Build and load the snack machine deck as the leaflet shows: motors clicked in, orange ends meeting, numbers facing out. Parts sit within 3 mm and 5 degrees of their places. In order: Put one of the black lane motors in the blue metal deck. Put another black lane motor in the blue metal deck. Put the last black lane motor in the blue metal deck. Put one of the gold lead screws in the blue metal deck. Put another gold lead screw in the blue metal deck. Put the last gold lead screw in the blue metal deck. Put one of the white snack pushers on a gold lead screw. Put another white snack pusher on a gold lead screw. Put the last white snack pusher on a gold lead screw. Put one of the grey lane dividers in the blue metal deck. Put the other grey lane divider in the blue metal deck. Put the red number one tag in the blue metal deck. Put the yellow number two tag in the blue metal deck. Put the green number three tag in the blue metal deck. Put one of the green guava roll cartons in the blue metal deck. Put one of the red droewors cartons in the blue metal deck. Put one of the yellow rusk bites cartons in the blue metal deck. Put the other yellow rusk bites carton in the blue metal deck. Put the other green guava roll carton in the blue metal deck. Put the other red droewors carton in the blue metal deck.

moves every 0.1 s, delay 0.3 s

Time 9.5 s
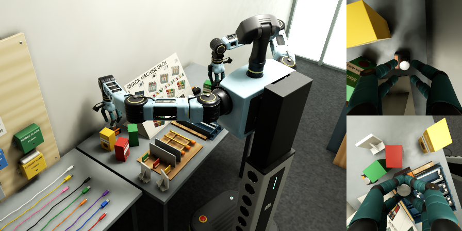C538 R558750632505600505546502411000t519495630i519506631m481506630r481494630e627681649 L428767573500600500430500572025t519521631i519479631m481479631r481521631e470699509

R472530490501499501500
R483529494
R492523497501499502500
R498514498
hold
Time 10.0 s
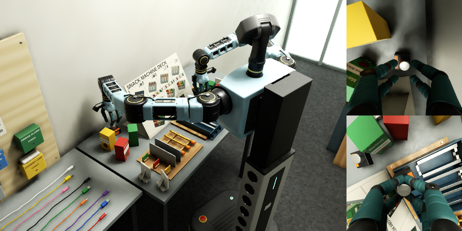C538 R541762626507600506548502412000t519495630i519506631m481506630r481494630e608685646 L428767573500600500430500572025t519521631i519479631m481479631r481521631e470699509

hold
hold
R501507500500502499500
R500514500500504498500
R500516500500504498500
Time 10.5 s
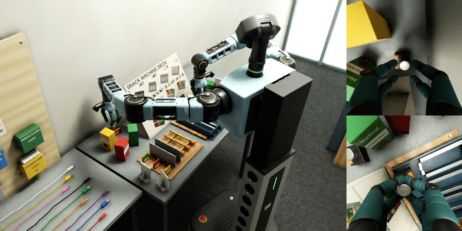C538 R540766626505600507549504413000t519495630i519506631m481506630r481494630e607687646 L428767573500600500430500572025t519521631i519479631m481479631r481521631e470699509

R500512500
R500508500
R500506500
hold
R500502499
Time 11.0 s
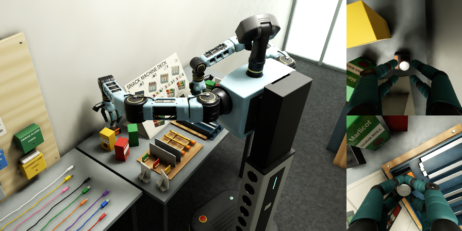C538 R540771626508599507545503411000t519495630i519506631m481506630r481494630e604690645 L428767573500600500430500572025t519521631i519479631m481479631r481521631e470699509

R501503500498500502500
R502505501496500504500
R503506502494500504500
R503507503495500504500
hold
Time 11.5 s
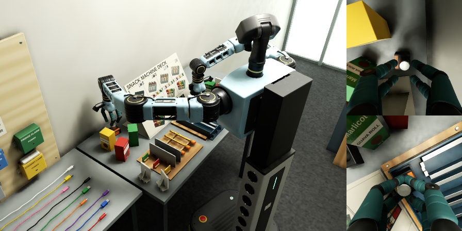C538 R540773626507600506545502411000t519495630i519506631m481505630r481494630e604691645 L428767573500600500430500572025t519521631i519479631m481479631r481521631e470699509

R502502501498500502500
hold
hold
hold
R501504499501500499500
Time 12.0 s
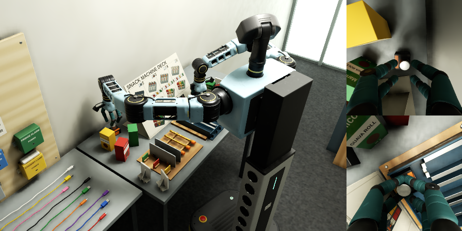C538 R540775627502600500545499411000t519495630i519506630m481505630r481494630e608693647 L429767573500600500430500572025t519521631i519479631m481479631r481521631e470699509

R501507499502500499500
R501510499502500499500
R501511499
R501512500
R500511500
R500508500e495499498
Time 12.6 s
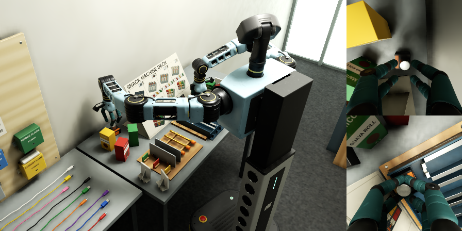C538 R540775627503600501545500411000t519495630i519506630m481505630r481494630e608693646 L429766573500600500430500572025t519521631i519479631m481479631r481521631e470699509

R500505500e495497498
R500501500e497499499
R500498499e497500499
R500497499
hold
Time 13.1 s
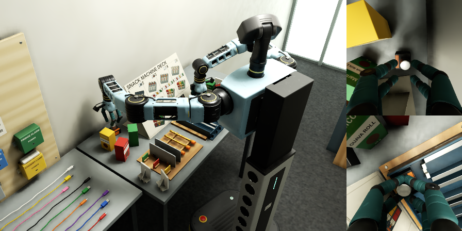C538 R540775627502600501545500411000t519495630i519506630m481505630r481494630e607692646 L429767573500600500431500572025t519521631i519479631m481479631r481521631e470699510

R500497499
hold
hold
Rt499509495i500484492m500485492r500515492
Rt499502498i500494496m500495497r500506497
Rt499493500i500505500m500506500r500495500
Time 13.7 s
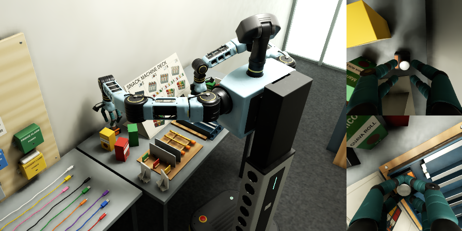C538 R540775627503600501545500411000t519495630i519506630m481505630r481494630e607692646 L428767573500600500430500572025t519521631i519479631m481479631r481521631e470699509

Rt499491501i500509501m500509501r500491501
Rt500490501i500509501m500510501r500491501
Rt500492501i500508501m500508501r500492501
Rt500497500i500504500m500503500r500497500
Rt500501500i500501500
Ri500499500m500499500r500501500
R502500500
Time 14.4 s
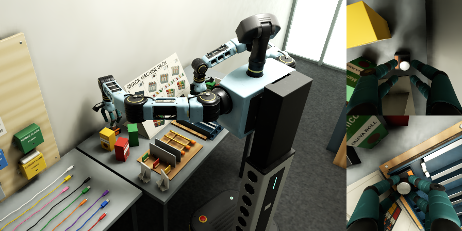C538 R540774626503600502545500411017t519483631i519516631m481516631r481484631e607692646 L428767573500600500430500572025t519521631i519479631m481479631r481521631e470699509

hold
Ri500499500
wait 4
R502499500
hold
hold
hold
R502494500
R502486500t500494500i500506500m500506500r500494500
R501476500
R501468501500501500500
R501458506500503500500
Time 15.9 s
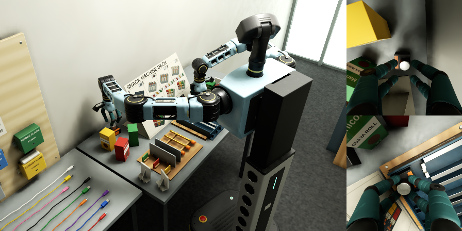C538 R540774627503600502545500411014t519485631i519515631m481515631r481485631e608692646 L428767573500600500430500572025t519521631i519479631m481479631r481521631e470699509

R501454515500507500500e510478500
R500457529500513500500
R499467543499520501500
R499481554499524501500
R499494558500526502500
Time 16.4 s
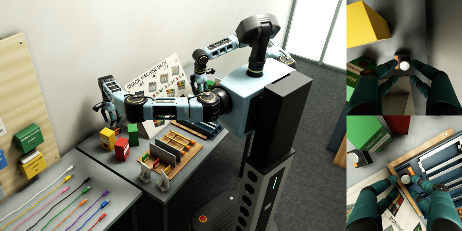C538 R540758630503600502541500409026t519479631i519521631m481521631r481479631e612684647 L428767573500600500430500572025t519521631i519479631m481479631r481521631e470699509

R500508557500525502500
R500518552501524502500
R500526542501519501500e493515500
R501531531501515501500e491516500
R500532519501509501500e490514499
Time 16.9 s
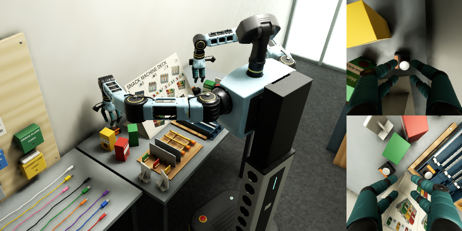C538 R539753652501600499507499400026t519479631i519521631m481521631r481479631e614686648 L428767573500600500430500572025t519521631i519479631m481479631r481521631e470699509

R501529511501505501500
R501520504
hold
hold
hold
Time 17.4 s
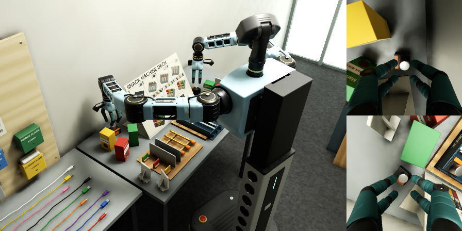C538 R539764663501600499489499401026t519479631i519521631m481521631r481479631e612691648 L428767573500600500430500572025t519521631i519479631m481479631r481521631e470699509

hold
L502507500
L502514501
L502517501
L501515500
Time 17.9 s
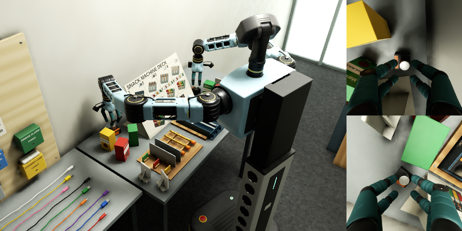C538 R539767664500600500489500401026t519479631i519521631m481521631r481479631e612692648 L428767573500600500430500572025t519521631i519479631m481479631r481521631e470699509

L501514499
L501513500t500495500i500506500m500505500r500494500
L502511500
L502508500t500495500m500506500r500494500
L501504499t500495500i500506500m500506500r500494500
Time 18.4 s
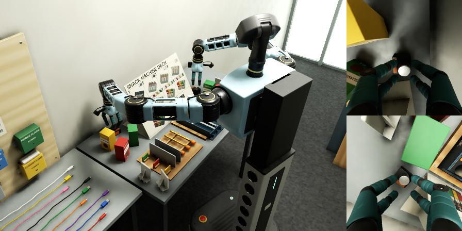C538 R539767664500600500489500401026t519479631i519521631m481521631r481479631e612692648 L428774573500600500431500572024t519520631i519480631m481480631r481520631e470702511

L501501499t500495500i500506500m500506500r500494500
Lt500495500i500506500m500506500r500494500
Lt500495500i500506500m500506500r500494500
Lt500495500i500506500m500506500r500494500
Lt500495500i500505500m500506500r500494500
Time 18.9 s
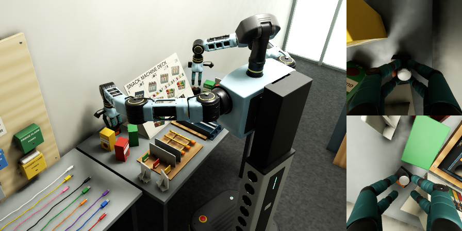C538 R539767664500600500489500401026t519479631i519521631m481521631r481479631e612692648 L429777573500600500431500572008t519513631i519488631m481488631r481512631e470703511

Lt500498500i500503499m500504499r500496499
Lt500493497i500511495m500512495r500488495
L501496499t500488494i500519490m500519490r500481490
L501488500t500486493i500522488m500522488r500477488
L501476500
L502464500
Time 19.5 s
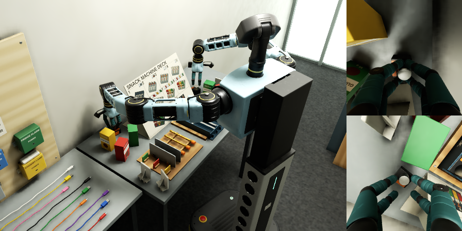C538 R539767664500600500489500401026t519479631i519521631m481521631r481479631e612692648 L429777573500600500430500572000t519507631i519493632m481493632r481507632e470703511

L505455496
L509447490
L518446482
L528449473e503482464
L538455468
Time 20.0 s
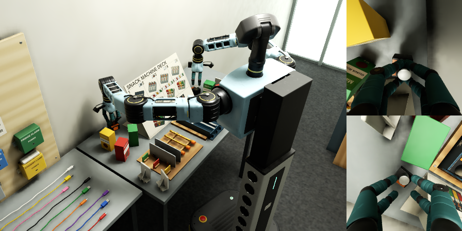C538 R539767664500600500489500401026t519479631i519521631m481521631r481479631e612692648 L429766573500600501430500572000t519506630i519494631m481494631r481506631e470699509

L546461468
L554468472
L560475479
L564484489
L566492500499498498500
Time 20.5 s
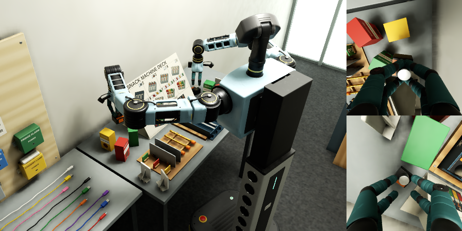C538 R539767664500600500489500401026t519479631i519521631m481521631r481479631e611692648 L440746563499600501430498572000t519505630i519494631m481494631r481506631e472692492

L565500511500496497500
L563506519502492496500
L560512526504490495500
L557516532504489495500e492497528
L555519536504491495500
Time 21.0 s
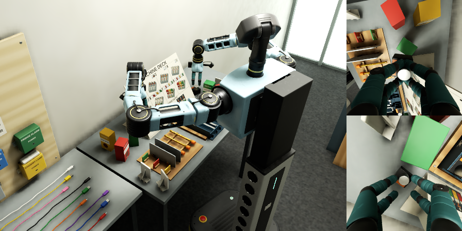C538 R539767664500600500489500401026t519479631i519521631m481521631r481479631e611692648 L469740560499600501428499570000t519505630i519494631m481494631r481506631e474692484

L552520539503494496500
L551522540502496497500
L550523541
L549523541
L548524540
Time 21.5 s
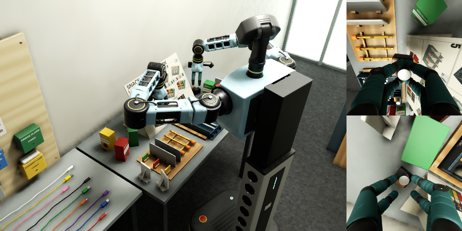C538 R539767664500600500489500401026t519479631i519521631m481521631r481479631e612692648 L492747574504600506420500560000t519505630i519494631m481494631r481506631e470692499

L545523536
L541522530
L533522522
L521524512
L511520505
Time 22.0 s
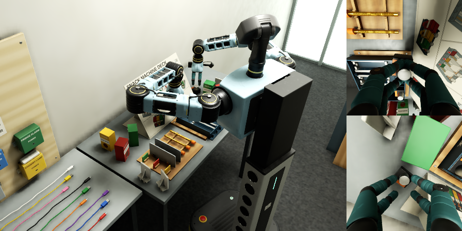C538 R539767664500600500489500401026t519479631i519521631m481521631r481479631e612692648 L512757591505600506419501559000t519505630i519494631m481494631r481506631e472695524

L505513501
hold
hold
hold
hold
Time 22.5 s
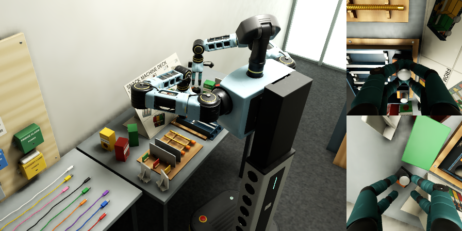C538 R539767664500600500489500401026t519479631i519521631m481521631r481479631e612692648 L518765596505600507419500559000t519505630i519494631m481494631r481506631e473698530

L501499499500497500500
L501499499500494499500
L501499499500492498500
L501501499500492498500
L500507499500494499500
L500513499
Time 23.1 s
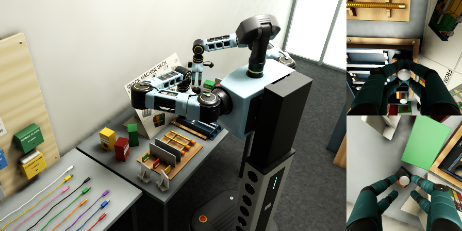C538 R539767664500600500489500401026t519479631i519521631m481521631r481479631e612692648 L519766596505600507417501556000t519505630i519494631m481494631r481506631e473698530

L500513500
L500510500
L500507500
L499506500
L499504499
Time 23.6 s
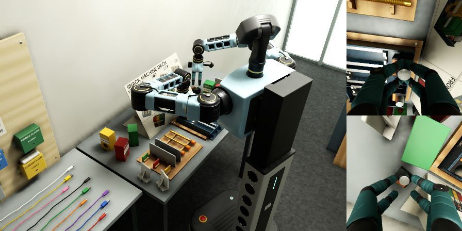C538 R539767664500600500489500401026t519479631i519521631m481521631r481479631e612692648 L519769596507600507413502550000t519505630i519494631m481494631r481506631e473700529

L499502498
L500503499498500502500
L502505500496500503500
L503506502494500504500
L503506502495500504500
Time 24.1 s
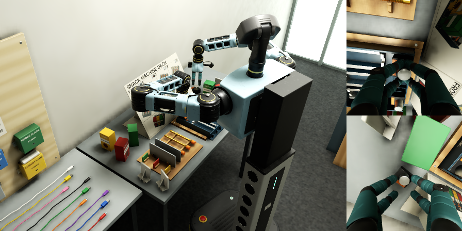C538 R539767664500600500489500401026t519479631i519521631m481521631r481479631e612692648 L518772596507600507413502550000t519505630i519494631m481494631r481506631e474702529

L502504502
hold
hold
L500501500500500500500
hold
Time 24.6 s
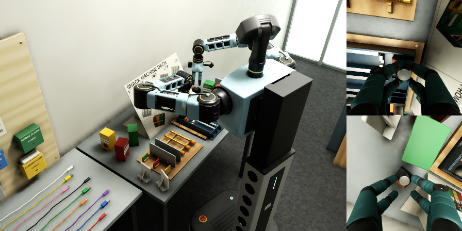C538 R539767664500600500489500401026t519479631i519521631m481521631r481479631e612692648 L519774597502600501413501550000t519506630i519495631m481494631r481506631e476702535

hold
L501504499500500501500e502498504
L501507500500500502500
L501509500
L501511499
L500511500
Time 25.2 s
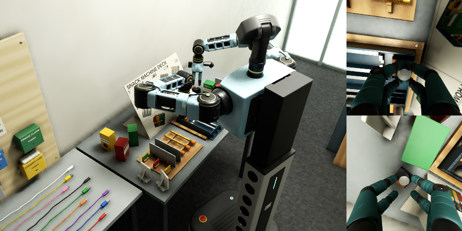C538 R539767664500600500489500401026t519479631i519521631m481521631r481479631e611692648 L519774597501600500413501550000t519506630i519495631m481494631r481505631e476702535

Lr500480489
L500508500
L500504500
R500500501 L500500500
L500497500
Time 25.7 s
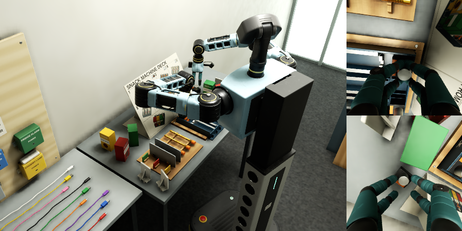C538 R539766663500600500489500401026t519479631i519521631m481521631r481479631e611692647 L519775597500600501413499550000t519506630i519495631m481494631r481505631e476701536

L501496500
hold
hold
hold
hold
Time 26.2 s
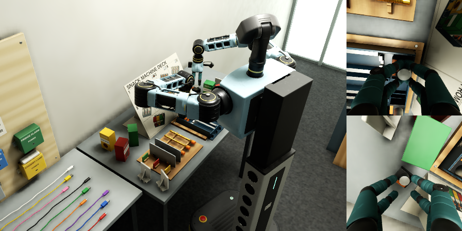C538 R539767664500600500489500401026t519479631i519521631m481521631r481479631e611692648 L519775597500600500413500550000t519505630i519494631m481494631r481505631e476701536

L501497500500500500500t499490495i500518490m500517490r500482490
Lt499498498i500507495m500507495r500493495
Lt499506500i500495499m500495499r500505499
Lt500509501i500491500m500491500r500509500
Lt500509501i500490500m500490500r500510500
Lt500507501i500491501m500491501r500509501
Lt500502500i500495500m500497500r500503500
Li500499500
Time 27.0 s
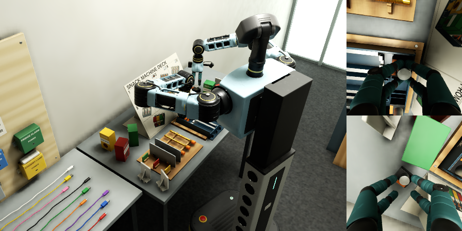C538 R539767664500600500489500401026t519479631i519521631m481521631r481479631e612692648 L519774597500600500413500550003t519510630i519491630m481491630r481509630e476701536

Li500502500m500501500r500499500
L500500499t500499500i500502500
hold
Lm500501500
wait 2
L501493499
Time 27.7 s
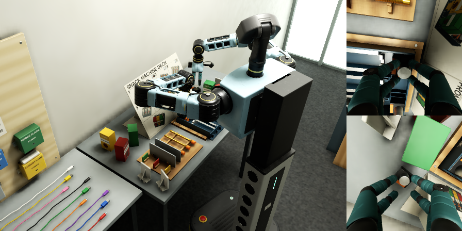C538 R539767664500600500489500401026t519479631i519521631m481521631r481479631e612692648 L519774597500600500413500550014t519515631i519485631m481485631r481515631e476701536

L501486498500501500500t500503500i500497500m500497500r500503500
L500478494500506500500
L500475489500513500500
L500476480500523500500r500501500
L500482473500533500500
L499488468500540500500
L499492465499543500500
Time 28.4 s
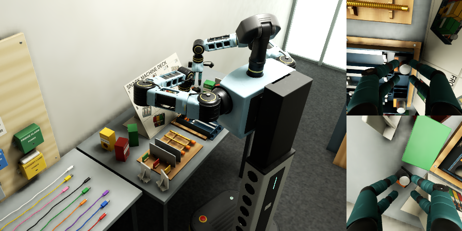C538 R539767664500600500489500401026t519479631i519521631m481521631r481479631e612692648 L519768596500600500417500555019t519518631i519482631m481483631r481518631e475698534

L499496464499545500500
L500498463499545500500e494496471
L500501463499545500500e495496471
L500503464499545500500
L499506465499544500500
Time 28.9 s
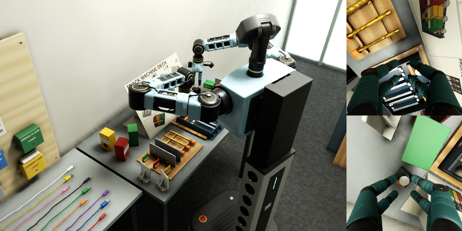C538 R539767664500600500489500401026t519479631i519521631m481521631r481479631e612692648 L518762583500600501459499591020t519518631i519482631m481482631r481518631e472695523

L500509466500543500500
L500512469500539500500
L500514473500534500500
L500518479499526500500
L500519485499518501500
